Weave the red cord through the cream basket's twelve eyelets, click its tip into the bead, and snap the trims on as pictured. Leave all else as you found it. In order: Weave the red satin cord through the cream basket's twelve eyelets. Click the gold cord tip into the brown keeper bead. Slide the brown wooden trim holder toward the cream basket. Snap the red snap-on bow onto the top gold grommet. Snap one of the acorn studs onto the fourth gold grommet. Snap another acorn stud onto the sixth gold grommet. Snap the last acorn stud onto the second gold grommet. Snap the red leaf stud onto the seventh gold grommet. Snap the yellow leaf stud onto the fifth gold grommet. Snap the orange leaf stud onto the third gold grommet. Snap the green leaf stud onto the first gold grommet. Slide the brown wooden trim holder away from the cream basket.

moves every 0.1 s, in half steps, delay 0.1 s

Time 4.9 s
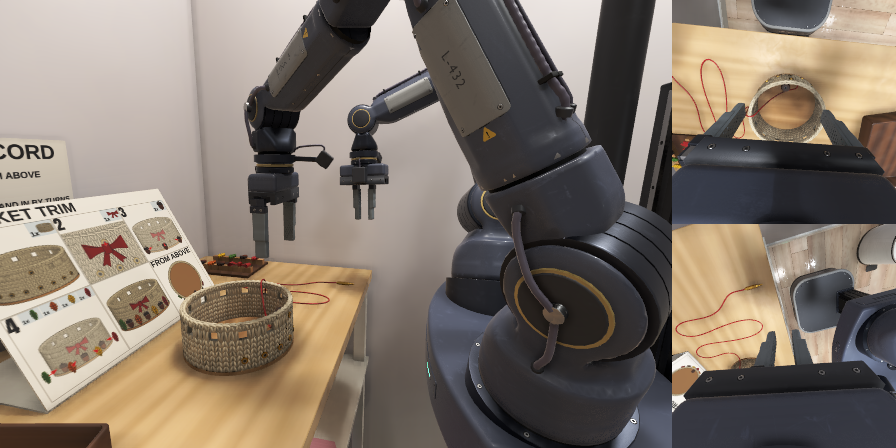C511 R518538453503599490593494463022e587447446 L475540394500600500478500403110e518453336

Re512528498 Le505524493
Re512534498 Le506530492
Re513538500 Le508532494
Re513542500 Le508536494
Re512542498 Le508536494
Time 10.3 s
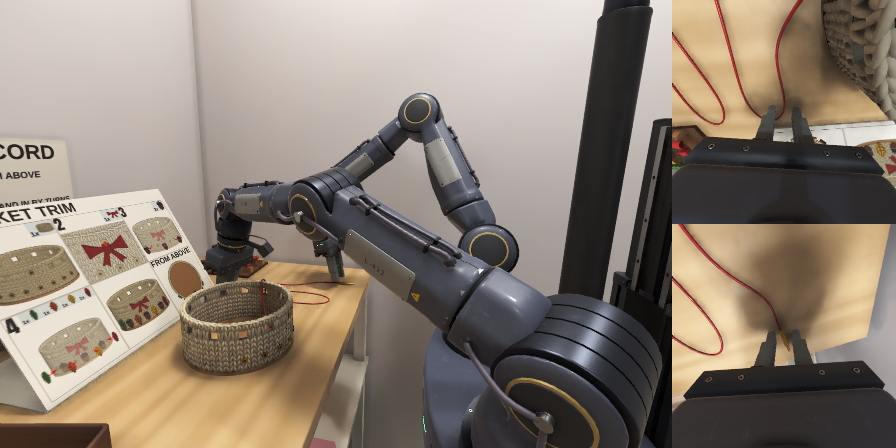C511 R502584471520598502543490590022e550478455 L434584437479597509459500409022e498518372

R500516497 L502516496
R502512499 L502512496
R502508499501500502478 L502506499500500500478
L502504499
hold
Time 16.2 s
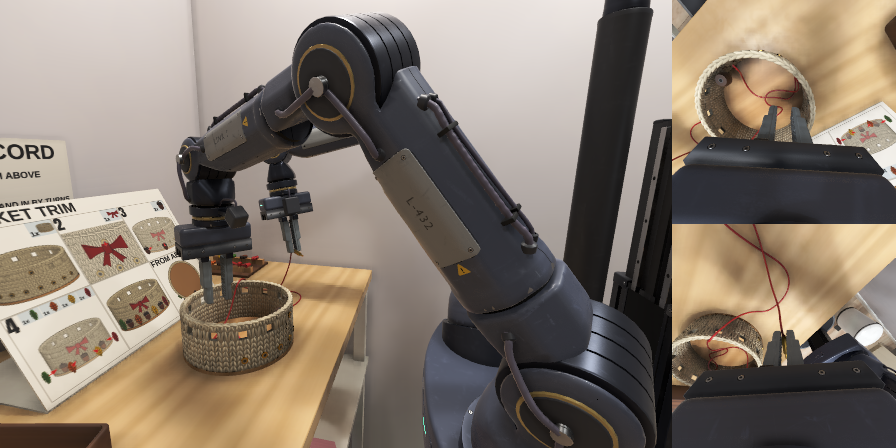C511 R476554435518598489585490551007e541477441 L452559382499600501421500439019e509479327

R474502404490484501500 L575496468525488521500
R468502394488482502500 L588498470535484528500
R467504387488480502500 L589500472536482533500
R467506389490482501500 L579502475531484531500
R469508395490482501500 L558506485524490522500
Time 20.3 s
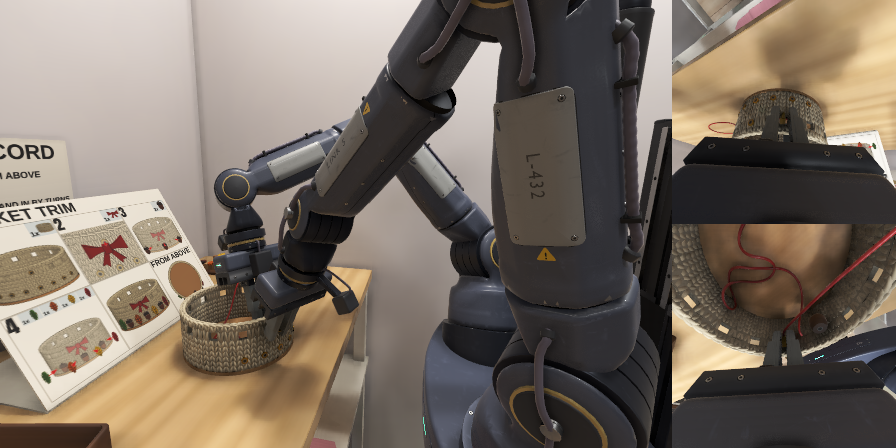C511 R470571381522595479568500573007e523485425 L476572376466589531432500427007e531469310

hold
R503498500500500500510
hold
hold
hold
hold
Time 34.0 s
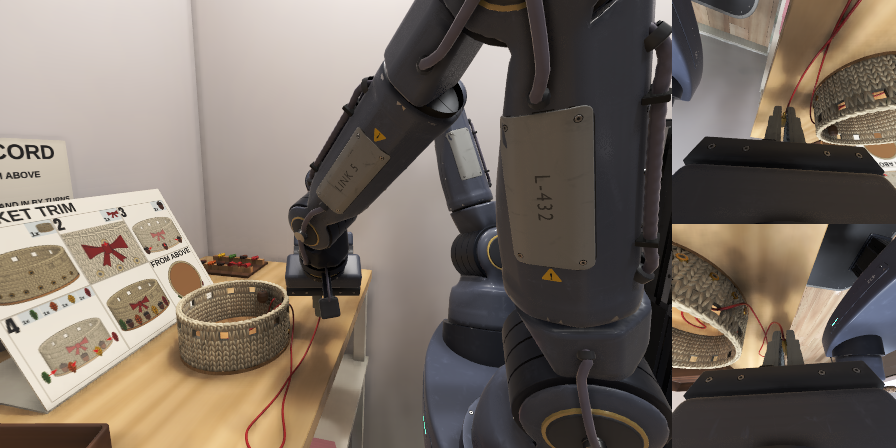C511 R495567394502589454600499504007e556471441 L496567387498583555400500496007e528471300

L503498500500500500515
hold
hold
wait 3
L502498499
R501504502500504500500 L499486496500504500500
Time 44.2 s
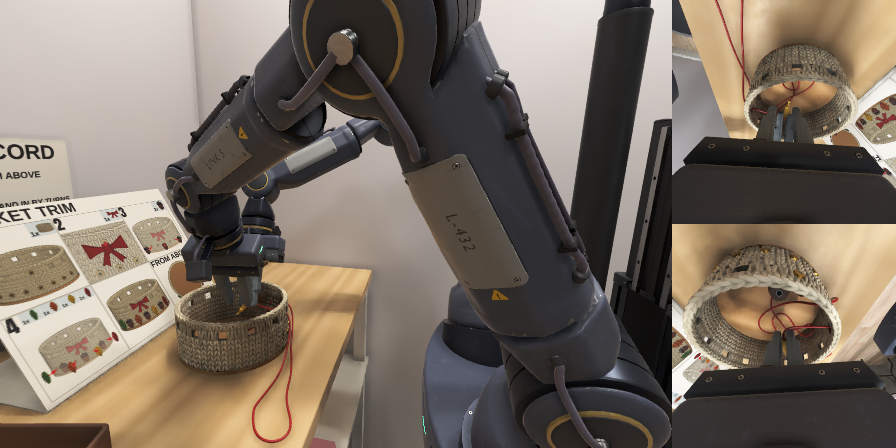C511 R460569395498592460600500496007e529483435 L463561383497590542400500493022e517475305

R504508492499430498500 L564498483500414500500
R502506493499430498500 L558498485502422499500
R502506490498430501500 L546500490502432499500
R502506490498430501500 L533504496500444500500
R502504490499434498500 L523518502499454498500
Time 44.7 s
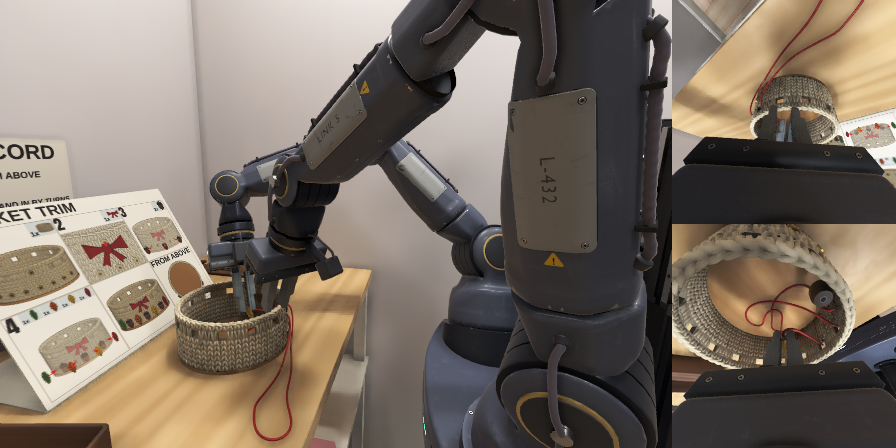C511 R460571393523591466582500557007e517493433 L477561379470590531428500431019e535468306

R502504490499440498500 L515536503499462498500
R502504493500454500500 L513542502500470500500
R503500495500466500500 L511538504500478500500
R503500497500482500500 L507524502500488500500
L503512500
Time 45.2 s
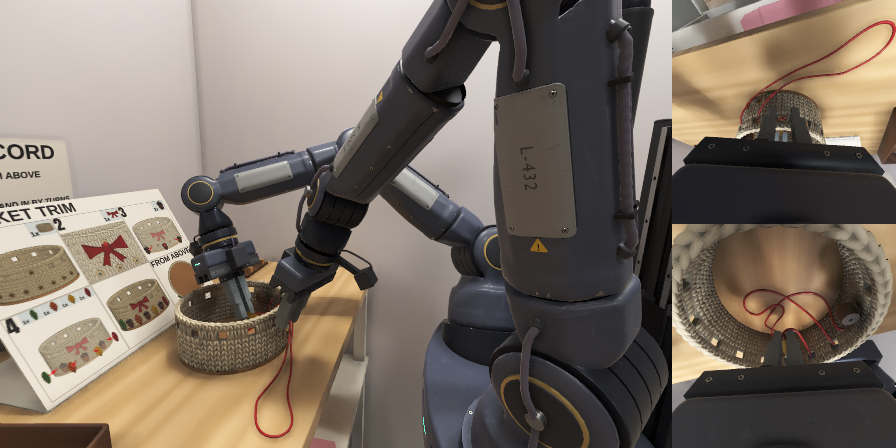C511 R460572391537591479550500587007e511500428 L480570380463591521450500413019e533467315

hold
hold
R503498500
R506496498 L501498502
R513496494 L500500503
R518496490e509488495 L497500503
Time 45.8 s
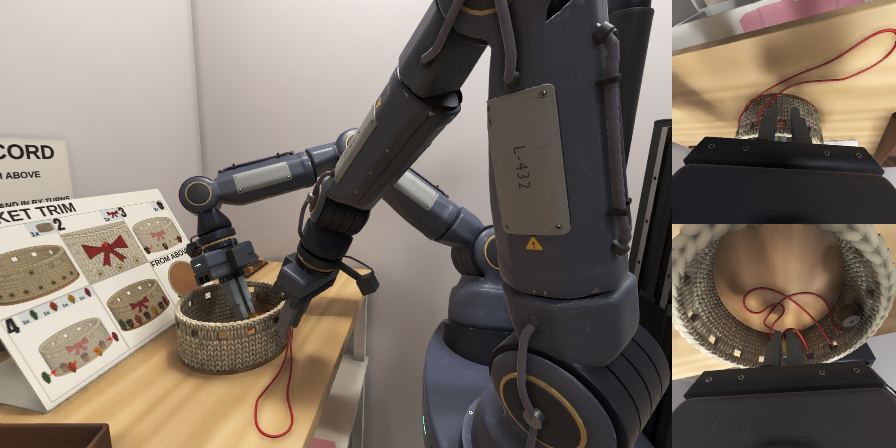C511 R461572391537591479549500587007e511499428 L480571380463591521451500413019e533467316

R519498489e510486494 L495502504
R525498487500498500500 L494502505
R528498487 L494502505500498500500
R527498485 L494502505
R525498487 L495502504
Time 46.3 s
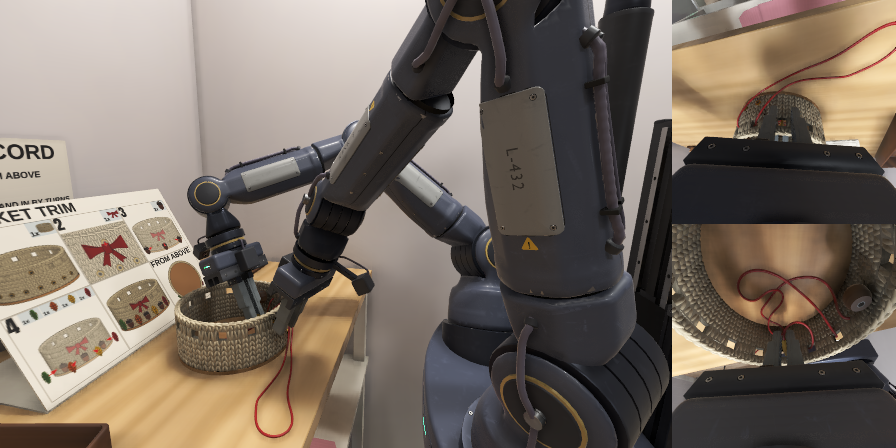C511 R467572388537591480548500587007e515495428 L478572381463591520451500413019e531468318

R521498488 L495500504
R516498491 L497500503500500500481
hold
hold
hold
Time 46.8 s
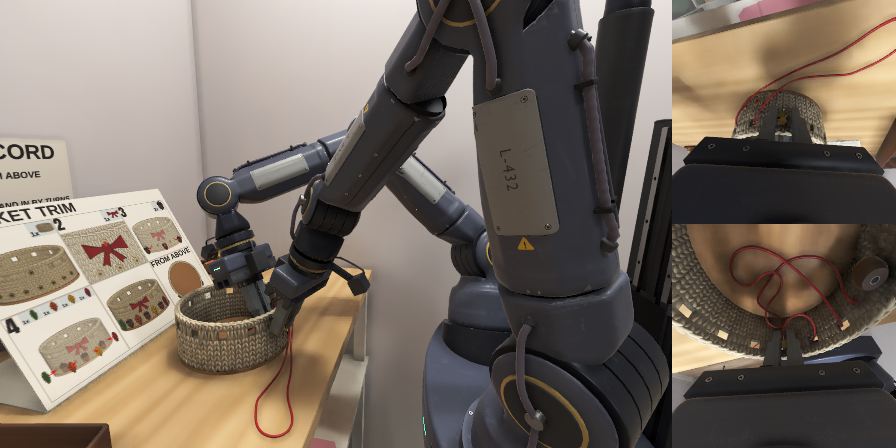C511 R470572386537591480548500587007e516493428 L477572382463591520452500413013e531468319

hold
hold
R503498500500500500510
hold
hold
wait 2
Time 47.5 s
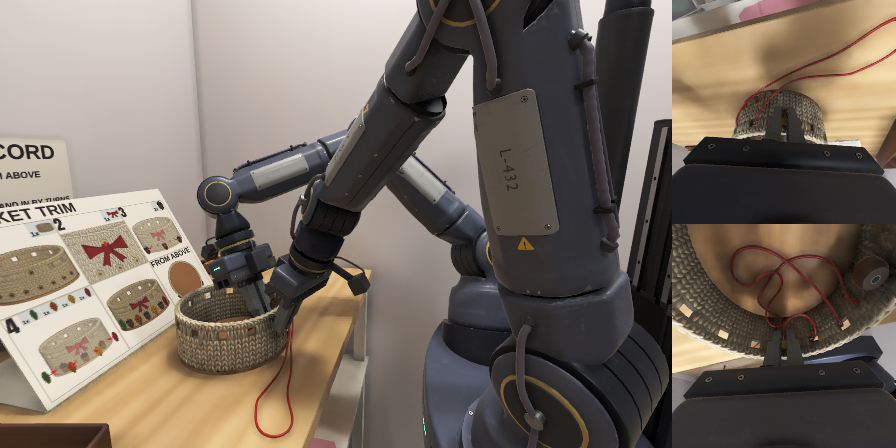C511 R470572386537591479549500587016e516493428 L477572382463591520451500413007e531468319

hold
R500496500 L503498500
R496480501 L512500495
R493462504 L523500491
R490452506 L531500484
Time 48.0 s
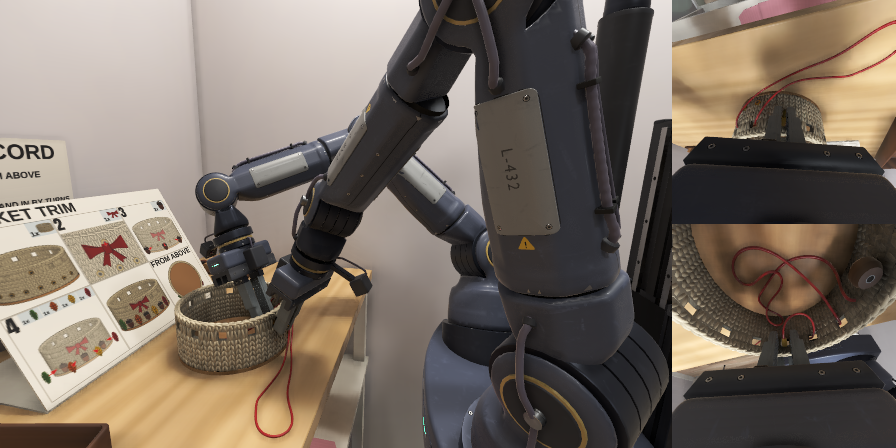C511 R469568386537591480549500587017e517492428 L479572381463591520451500413007e532468318

R491454511501502502515 L536500480
R499470517504514507500 L529500481500502500500
R509486526509528514500 L517498483500506500500
R519496539517546520500 L508496485500514500500
R525498545525562526500 L505496488500524500500
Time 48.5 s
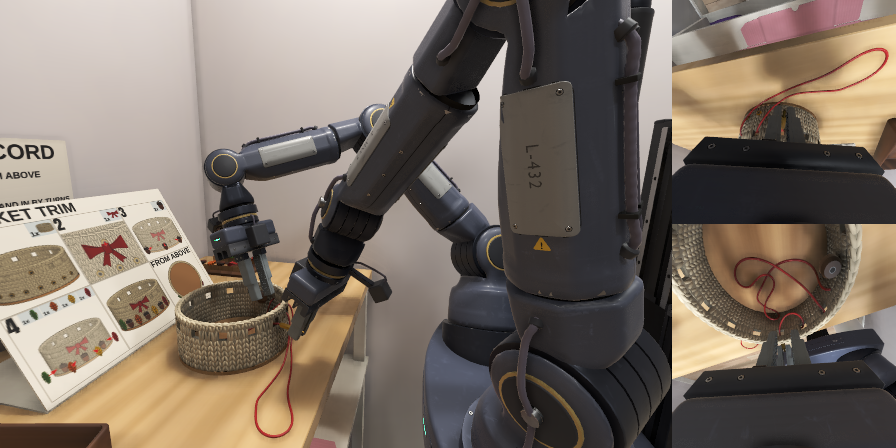C511 R470562392525595480565499576032e526484431 L485572376464591522447500415007e536467312

R530496545530568527500 L504496489500530500500
R529496544532566523500 L502496490500532500500
R523498536529554515500 L502498493500528500500
R515498524521536509500 L502498496500520500500
R509498514512520505500
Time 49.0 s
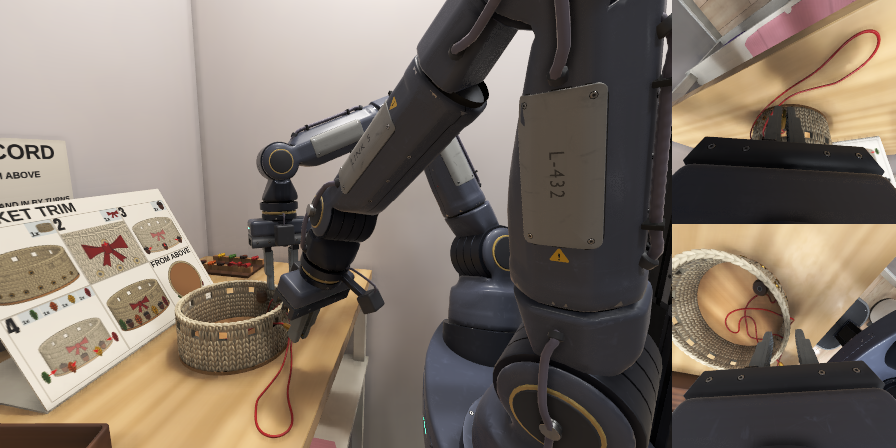C511 R476561402501600498594500534032e543473430 L485572374471591531428500431007e535468305

hold
hold
hold
R502512499
R502526499
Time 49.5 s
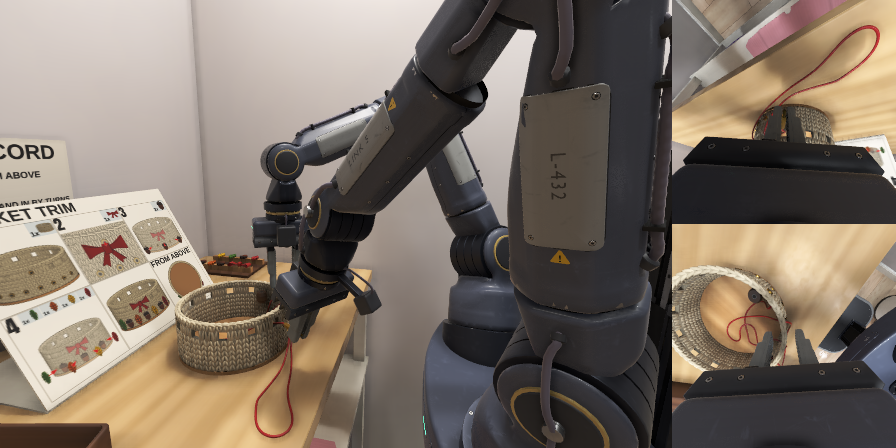C511 R476562402500600500595500531032e543473430 L485571374471591531427500432007e535468305

R503532500
R503530500500500500468 L502498499501502502500
R503518500
L503498500500500500500
hold
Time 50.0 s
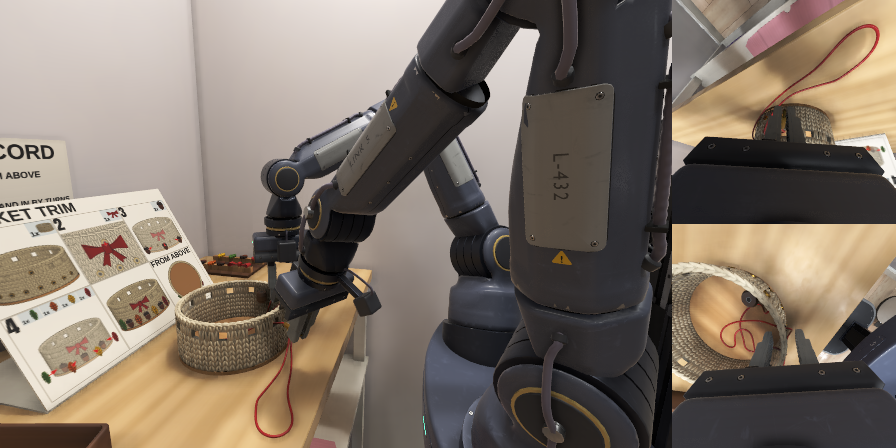C511 R476568402500600500595500531022e541474429 L485571374471590531427500432007e535468305

hold
hold
L502498496
L506494485495506497500
L511488467486512493500
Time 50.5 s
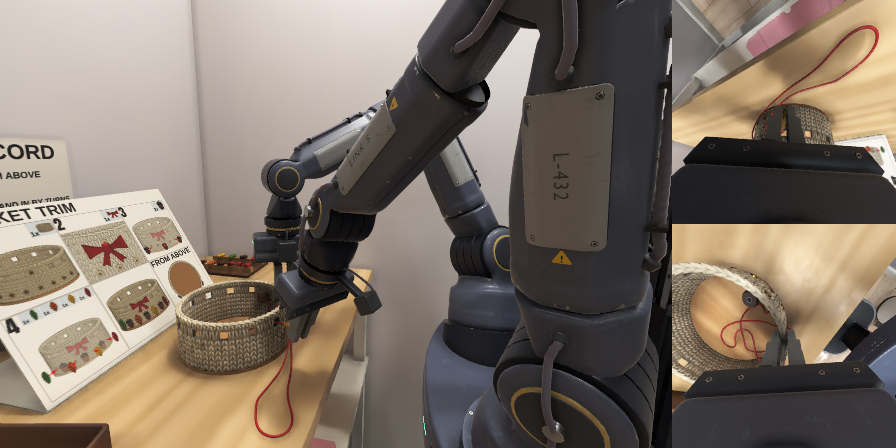C511 R476568403500600500595500531010e541474429 L486571373472591530426500433007e536468304

L512474440477520491500
R502498499 L508460417468528493500
L493450401464530501500
L476446397465528511500
L467440402469526516500
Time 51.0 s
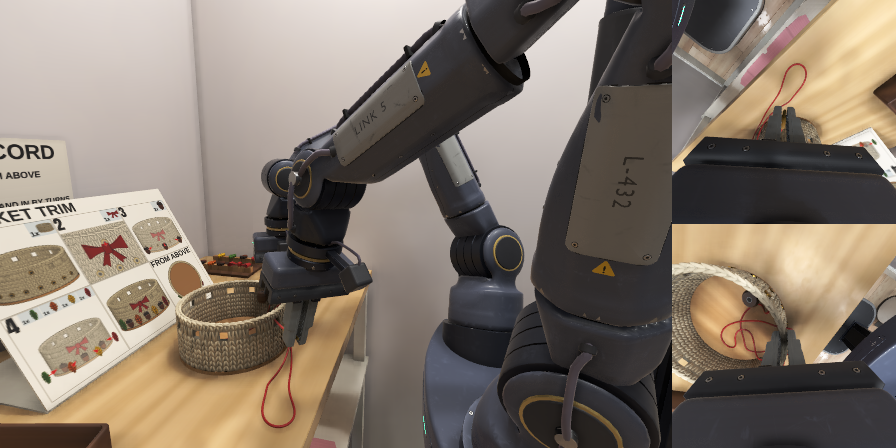C511 R476568402500600500595500531010e541474429 L485561351478597511413485454007e546469294

L467432408471522519500
L468424409473520520500
R503498500500500500500 L474420417474518519500
L480410420474518519500
L486406425476516518500
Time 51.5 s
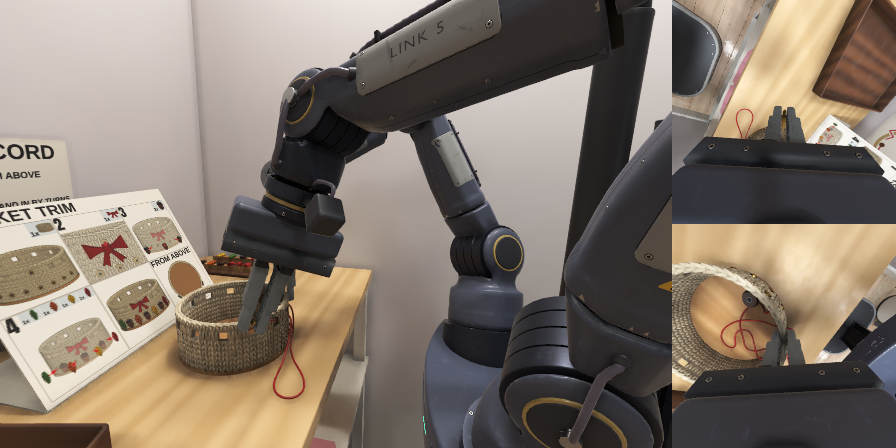C511 R476568402500600500595500531010e541474429 L477541329462592494410462478007e560472285

L494404431479512518500
L501400433481510518500
L508398438483510520500
L515396440483510520500
L522398442484508519500
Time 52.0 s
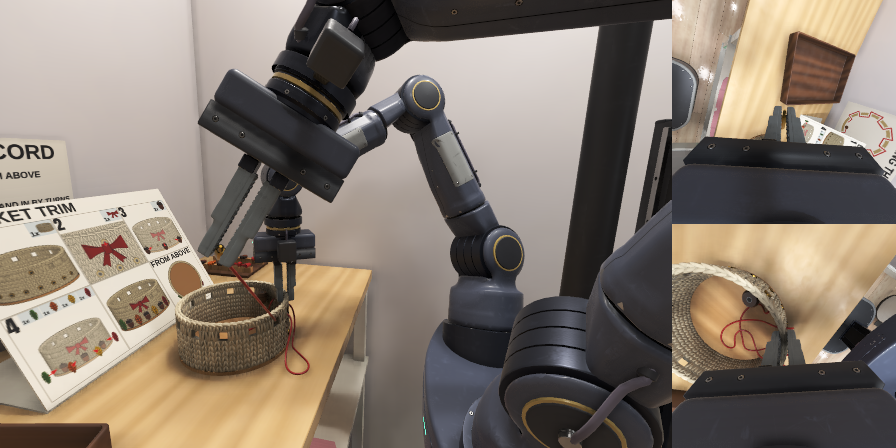C511 R476568402500600499595500531010e541474429 L478515312447583485416445495007e574477278

L527398446486506517500
L535400449487506519500
L542404451488506520500
L551404452488506523500
L555410454490506522500
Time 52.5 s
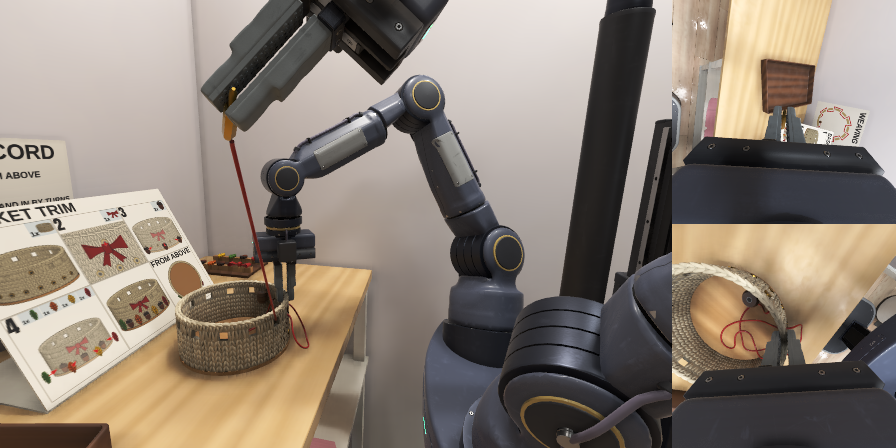C511 R476568402500600500595500531010e541474429 L487490298432571480427432507007e585485272

L562410456490504522500e532536476
Re501498492 L566414457491504521500e529534478
L569420460491504521500
L573422459491504521500
L572432465493504519500
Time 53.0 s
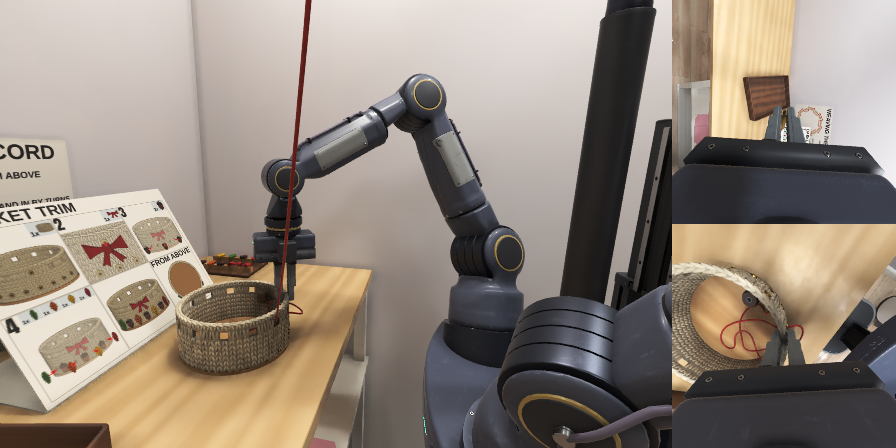C511 R476568402500600500595500531010e541474428 L505467286419554478442420516007e594494267

L562446471494502518500
L546464480496502514500
L529478488496500508500
L516488494498500504500
hold
